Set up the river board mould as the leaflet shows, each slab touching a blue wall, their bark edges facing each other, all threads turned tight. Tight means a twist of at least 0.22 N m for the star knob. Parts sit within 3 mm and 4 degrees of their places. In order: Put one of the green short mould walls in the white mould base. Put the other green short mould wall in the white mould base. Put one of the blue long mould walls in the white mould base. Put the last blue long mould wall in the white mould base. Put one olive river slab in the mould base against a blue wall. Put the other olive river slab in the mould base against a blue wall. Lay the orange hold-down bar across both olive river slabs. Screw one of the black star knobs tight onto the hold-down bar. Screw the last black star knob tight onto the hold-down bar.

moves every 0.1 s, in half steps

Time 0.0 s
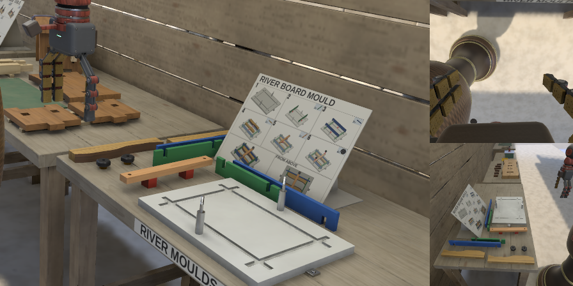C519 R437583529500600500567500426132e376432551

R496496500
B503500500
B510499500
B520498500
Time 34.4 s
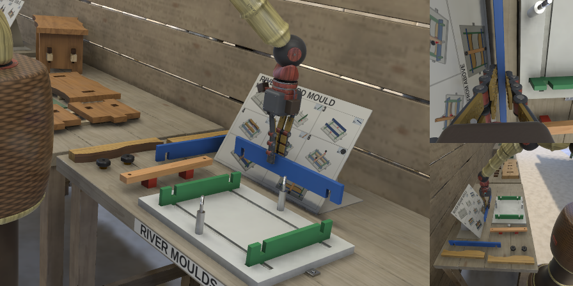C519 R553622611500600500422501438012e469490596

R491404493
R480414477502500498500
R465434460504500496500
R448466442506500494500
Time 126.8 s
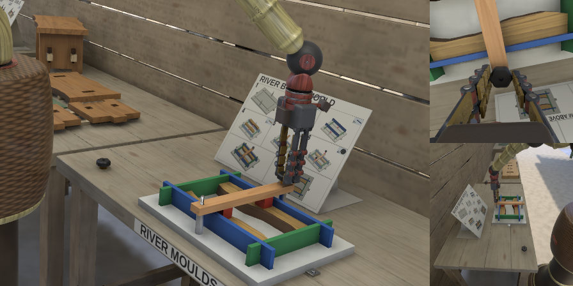C519 R557622579500600500459500591037e472491579

R498492500500560498500
R498494500500514498500
R496498500498456500500
R496498500498410500500
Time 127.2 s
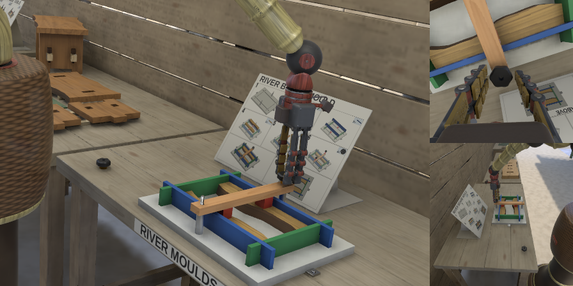C519 R557622579500600499454501589048e471491579

R496496500500390500500
R496496500500386500500
R496494498500386500500
R496494500500386500500
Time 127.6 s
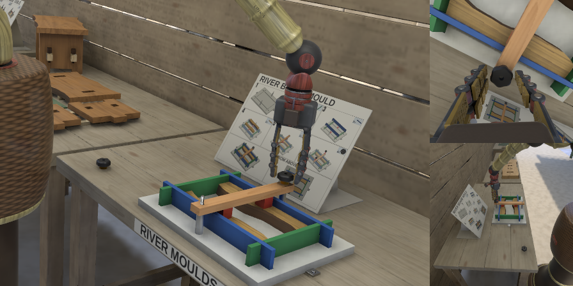C519 R557622579501600499403501526048e471491579

R496496500500386500500
R498496500500386500500
R498496500500386500500
R496496500500386500500
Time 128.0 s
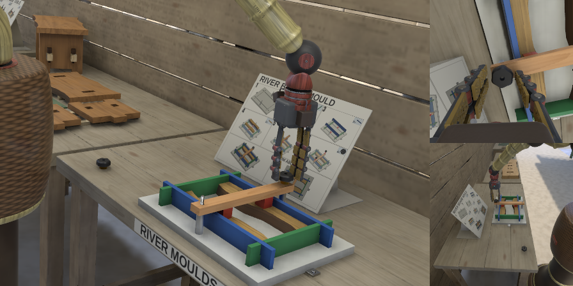C519 R557622580501600500416501445048e471491579

R496496500500388500500
R496494498498388500500
R498494498498386500500
R498496500500386502500
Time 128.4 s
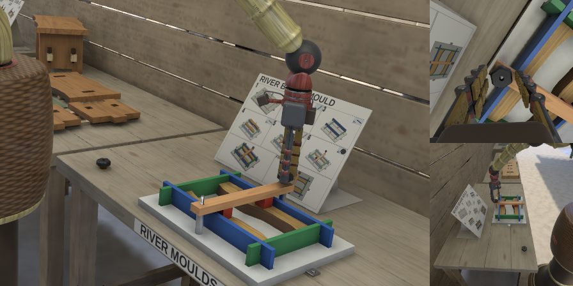C519 R557622579501600499484500401048e471491579

R498496500500386502500
R496496500500386500500
R496496500500386500500
R496496500500386500500
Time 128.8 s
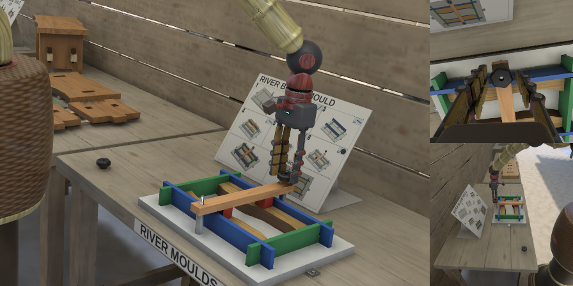C519 R557622579500600500563500422048e471491579

R498496500500386500500
R496496500500386500500
R496496500500386500500
R496496500500386500500
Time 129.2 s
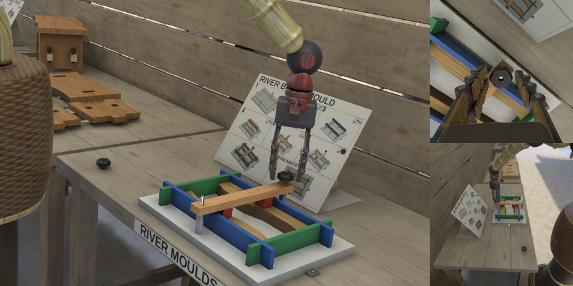C519 R557622579500600500600500495048e472491579

R496496500500386500500
R496496500500386500500
R498496500500388500500
R498496500500388500485
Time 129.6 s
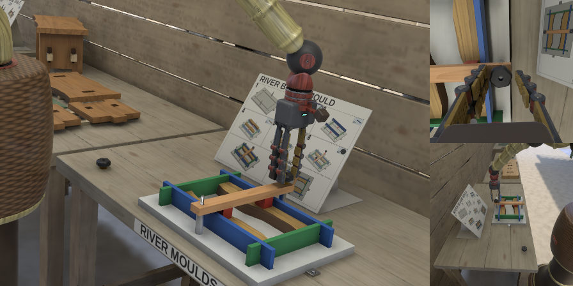C519 R557622579500600500578500563048e472491579

R496496500500392500500
R496496500500406500500
R496496500500442500500
hold
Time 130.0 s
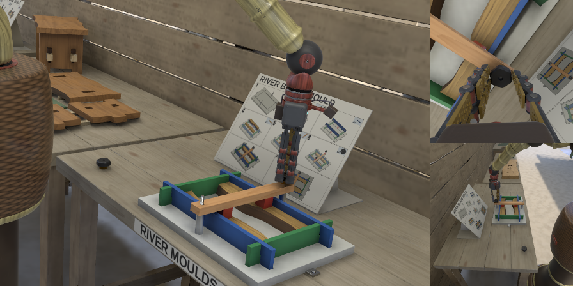C519 R557622579500600499523501597037e472491579

Re498518500
R496496500500500498500
hold
hold
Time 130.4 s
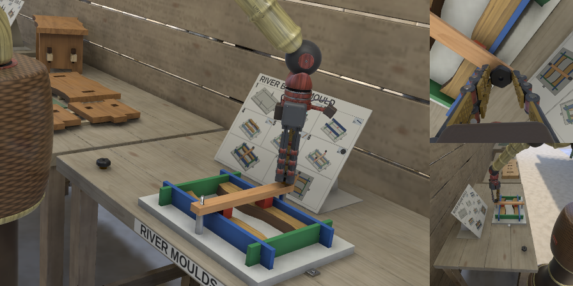C519 R557622579501600499523501597037e471491579

R498496500500546500500
R498496500502594500500
R496496500502614500500
R496496500500614500500
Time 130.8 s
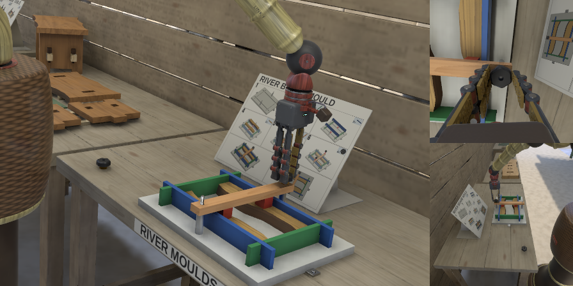C519 R557622579500600499577500564037e471491579

R496496500500614498500
R496496502500614498500
R496496502500614498500
R496496502502614498500
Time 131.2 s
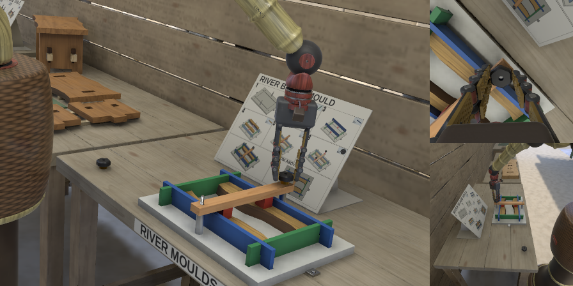C519 R557622579500600499599500486037e471491580

R496494502502614498500
R498494502502614498500
R498494502500614498500
R498494502500614498500
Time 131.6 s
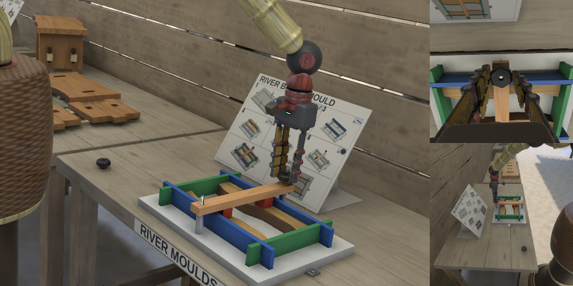C519 R557622579500600499556499417037e471491579

R498494502500614498500
R498494502500614498500
R498494502500614498500
R498494502500614498500
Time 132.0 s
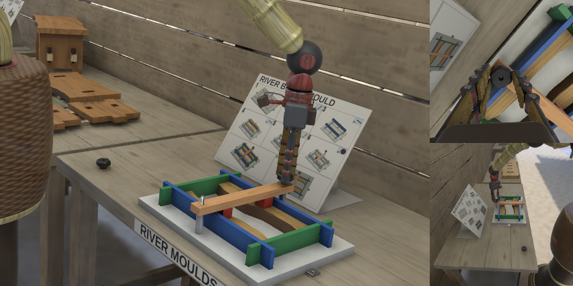C519 R557622579500600500476499403037e471492579

R498494502500614498500
R498494502500614498500
R498494502500614498500
R498494502500614498500
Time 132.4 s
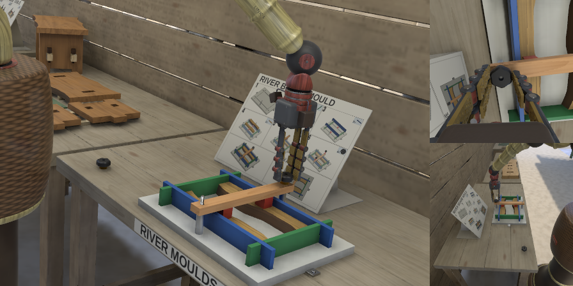C519 R557622579500600499412500453037e471491579

R498494502500614498500
R498494502500614498500
R498494500500614498500
R498494500500614498500
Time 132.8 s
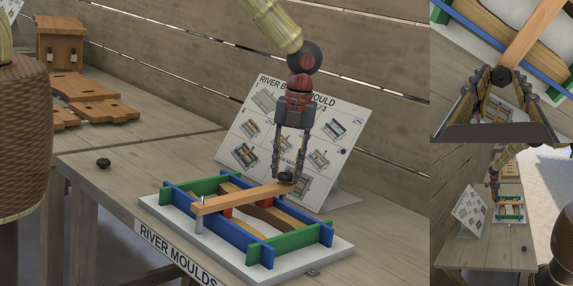C519 R557622579500600500406500534037e471491579

R498494500500614498500
R498494500500612498511
R498494500500606498500
R498494500500594498500
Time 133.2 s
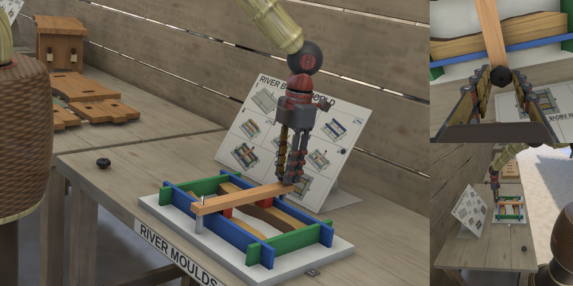C519 R557622579500600500458500591039e471492579

R498494500498560498500
R496496500498514498500
R496496500500456498500
R496496500500410500500
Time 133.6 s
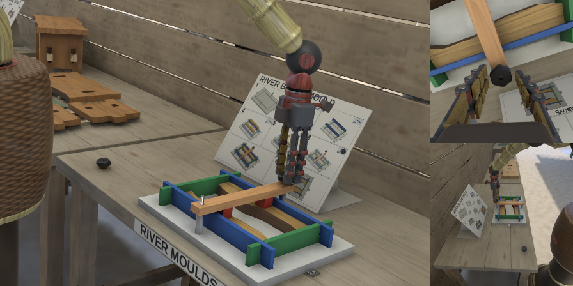C519 R557622579501600500454501589048e471491579

R496496500500390500500
R496496500500386500500
R496496500500386500500
R496496500500386500500
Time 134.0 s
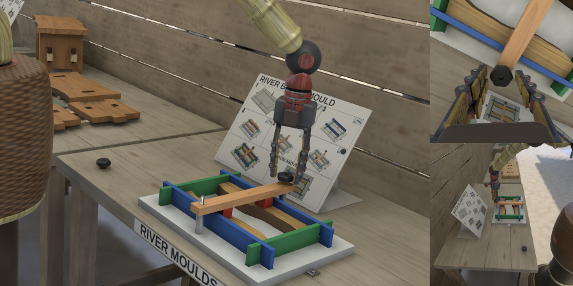C519 R557622580501600500403501525048e471491579

R498496500500386500500
R498496498498386500500
R496494498498388500500
R496494500500388502500
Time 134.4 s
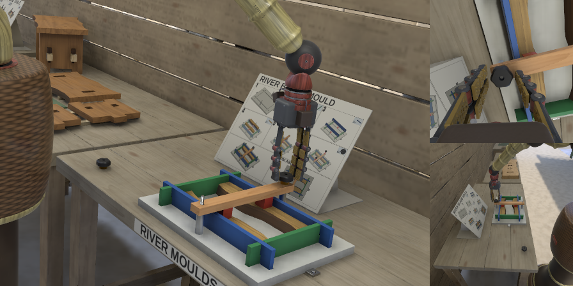C519 R557622579501600499416500446048e471491579

R496496500500386502500
R498496500500386500500
R498496500500386500500
R498496500500386500500
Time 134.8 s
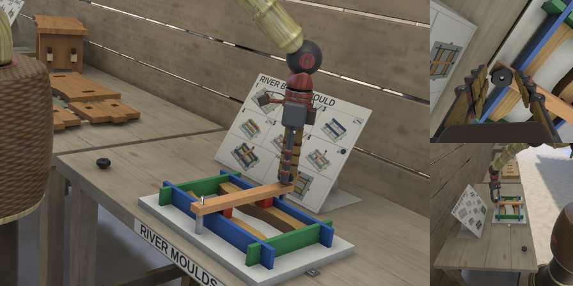C519 R557622579500600500474500403048e471491579

R496496500500386500500
R496496500500386500500
R496496500500386500500
R496496500500386500500
